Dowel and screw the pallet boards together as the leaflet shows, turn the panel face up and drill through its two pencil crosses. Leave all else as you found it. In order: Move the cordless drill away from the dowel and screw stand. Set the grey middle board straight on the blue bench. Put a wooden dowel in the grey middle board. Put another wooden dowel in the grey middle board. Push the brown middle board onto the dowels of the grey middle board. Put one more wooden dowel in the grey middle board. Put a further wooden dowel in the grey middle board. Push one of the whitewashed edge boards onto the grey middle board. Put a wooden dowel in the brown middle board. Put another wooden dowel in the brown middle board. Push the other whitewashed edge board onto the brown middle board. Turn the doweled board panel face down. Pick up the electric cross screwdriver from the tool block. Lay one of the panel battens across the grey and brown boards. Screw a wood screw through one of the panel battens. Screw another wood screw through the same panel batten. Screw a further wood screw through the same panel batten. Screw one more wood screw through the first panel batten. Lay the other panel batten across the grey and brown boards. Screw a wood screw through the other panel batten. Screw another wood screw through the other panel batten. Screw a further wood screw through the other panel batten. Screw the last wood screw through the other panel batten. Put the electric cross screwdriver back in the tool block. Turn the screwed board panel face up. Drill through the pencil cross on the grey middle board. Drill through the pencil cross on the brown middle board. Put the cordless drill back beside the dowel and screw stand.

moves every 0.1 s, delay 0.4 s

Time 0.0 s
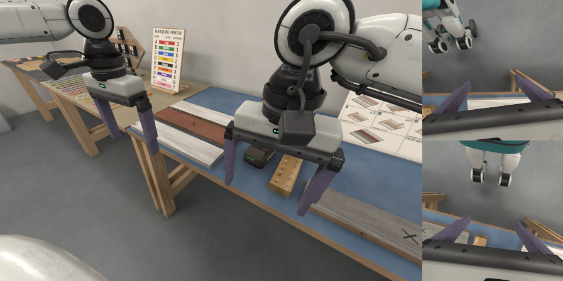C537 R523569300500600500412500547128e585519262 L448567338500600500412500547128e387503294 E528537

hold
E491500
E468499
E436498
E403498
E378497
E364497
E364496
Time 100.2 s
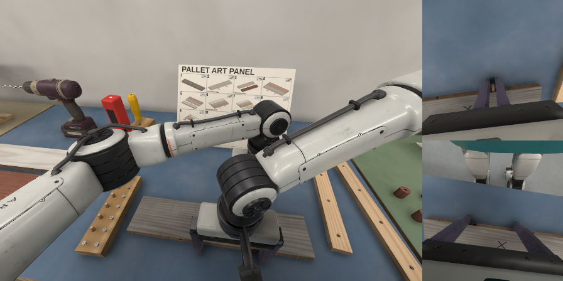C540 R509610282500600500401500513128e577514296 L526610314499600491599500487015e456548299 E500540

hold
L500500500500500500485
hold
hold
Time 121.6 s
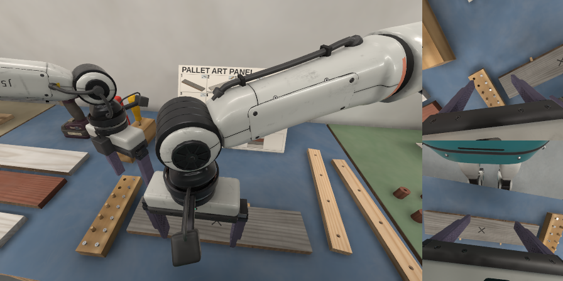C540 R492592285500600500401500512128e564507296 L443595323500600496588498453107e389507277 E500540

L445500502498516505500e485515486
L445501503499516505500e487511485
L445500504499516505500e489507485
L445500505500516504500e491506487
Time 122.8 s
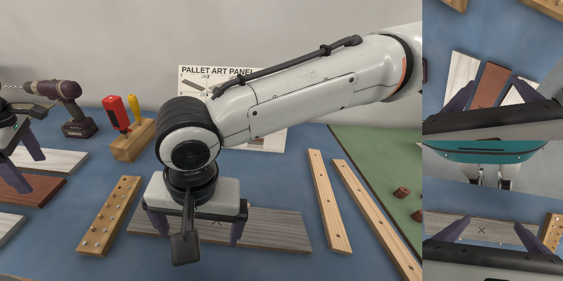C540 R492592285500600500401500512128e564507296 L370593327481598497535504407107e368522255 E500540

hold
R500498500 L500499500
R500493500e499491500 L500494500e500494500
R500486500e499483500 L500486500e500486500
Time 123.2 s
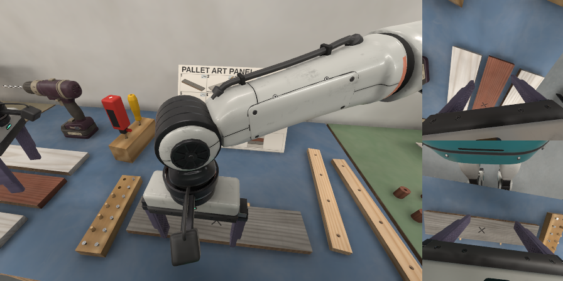C540 R492592285500600500401500512128e564507295 L368593327480598498533505406107e368523255 E500540

R500481500e499479500 L500480500e500479500
R500476499e500478499 L500476500e500478500
R500474500e500478499 L500474500e500478500
R500476500e500478499 L500475500e500479500
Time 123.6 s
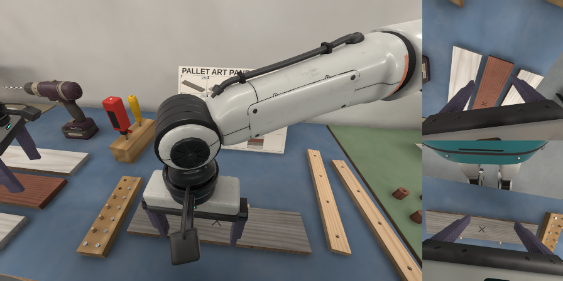C540 R492592285500600500401500512128e564508295 L368593327480598498533505406107e368524255 E500540

R500479500e500479500 L500479500e500480500
R500481500e499480500 L500481500e500480500
R500481500e500480500 L500481500e500480500
R500480500e500480500 L501480500e500480500
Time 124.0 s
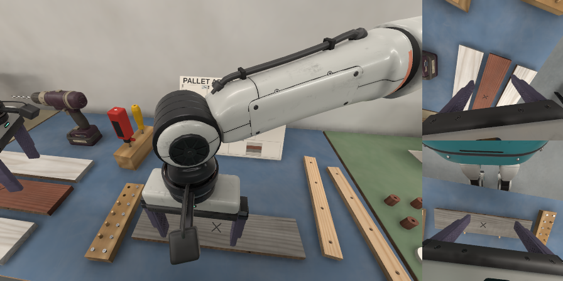C540 R492590285500600500401500512128e564507295 L368592327480598498533505406107e368524255 E500540

R500480500e500480500 L500480500e500479500
R500481500e499481500 L500481500e500480500
R500484500e499482501 L500484500e500481500
R500489500e498485502 L500489500e500484500
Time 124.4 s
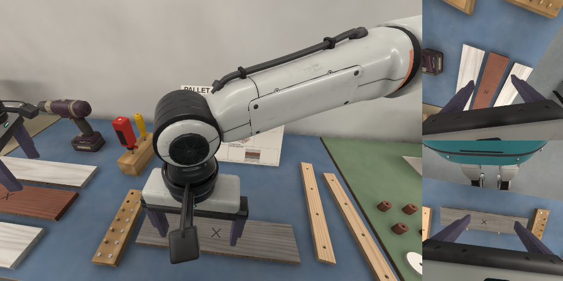C540 R492590285500600500401500512128e564507295 L368592327480598498533505406107e368524255 E500540

hold
hold
hold
hold
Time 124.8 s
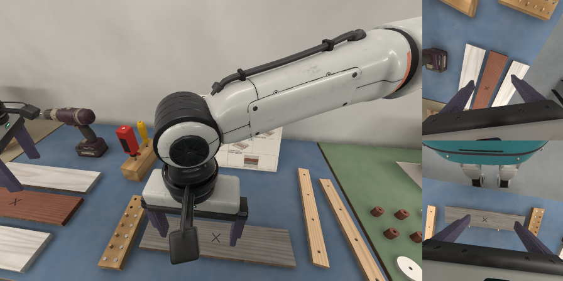C540 R492591285500600500401500512128e564506295 L368592327480598498533505406107e368523255 E500540

hold
L481509503499506500500
L463519505497512501500
L455522505497514501500
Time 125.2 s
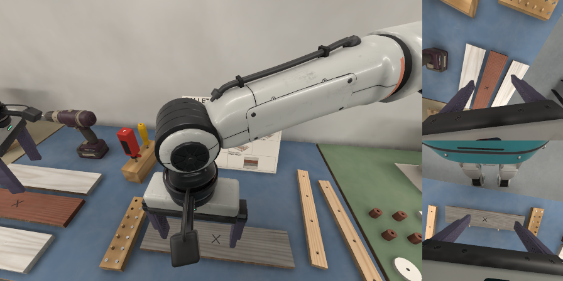C540 R492592285500600500401500512128e564507295 L368594327480598498533505406107e368523255 E500540

L455521505498515501500
L455520503499515502500
L455520502500514503500
L455520501501512503500
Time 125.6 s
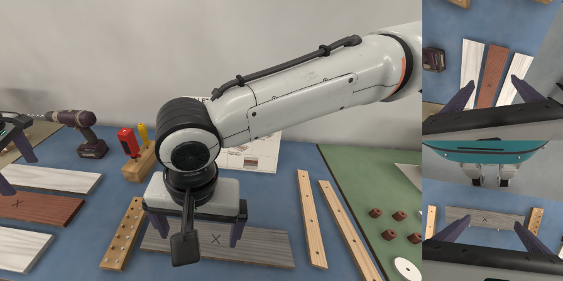C540 R492592285500600500401500512128e564507295 L358599329479598497522502402107e368525255 E500540

L455519501500511503500
L455519501500510502500
L458518501500508502500
L474511500501504502500
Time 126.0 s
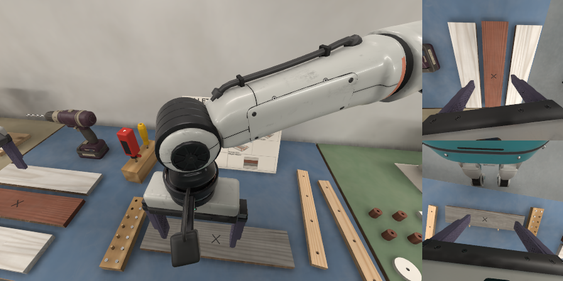C540 R492592285500600500401500512128e564507295 L338608330477597500500500400107e368529257 E500540

L492504501
hold
hold
R500500500 L500499501
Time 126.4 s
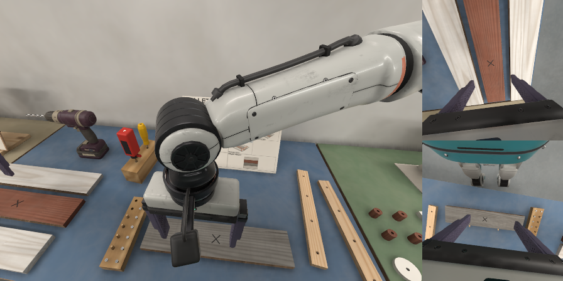C540 R492592285500600500401500512128e564507295 L319616330475597503487499401107e370535262 E500540

hold
L500500500
hold
hold
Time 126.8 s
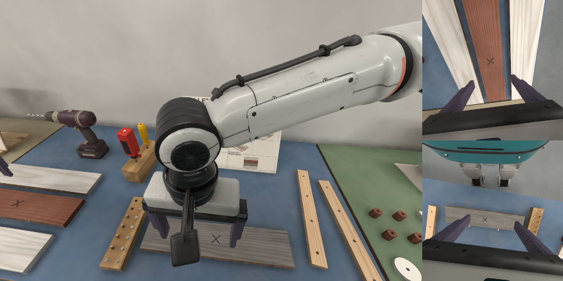C540 R492592285500600500401500512128e564507295 L319617330474597504487501401107e370535262 E500540

hold
L508518499
L516535499499501500500e500506501
L516538499
L513533499
L508527499
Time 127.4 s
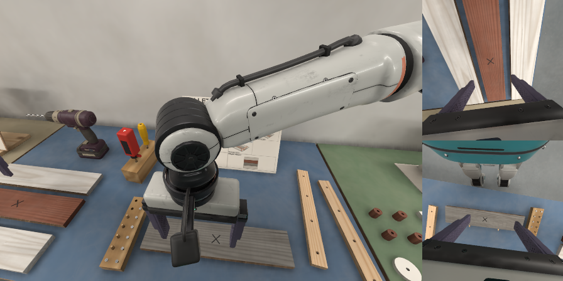C540 R492592285500600500401500512128e564507295 L319617330474597504487501401107e370535263 E500540

L504521500
L501517500
L500514500
L501508500
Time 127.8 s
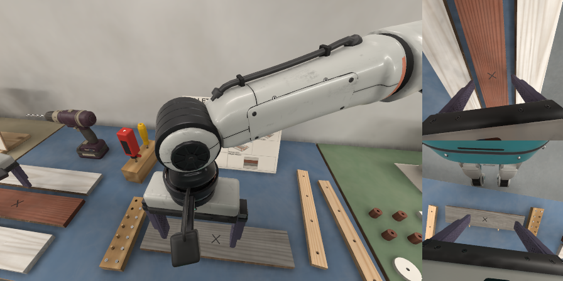C540 R492592285500600500401500512128e564507295 L325634329474597503486499401107e371539263 E500540

hold
hold
L499499500500500500460
L499500500500500500460
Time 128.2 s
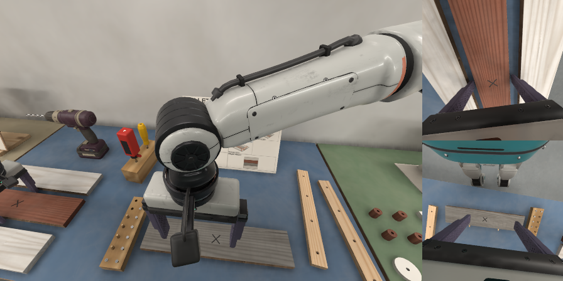C540 R492592285500600500401500512128e564507295 L326641329474597503486499401107e373543266 E500540

L500500500500500500460
L501500500500500500460
L500500500500500500490
L500500500500500500490
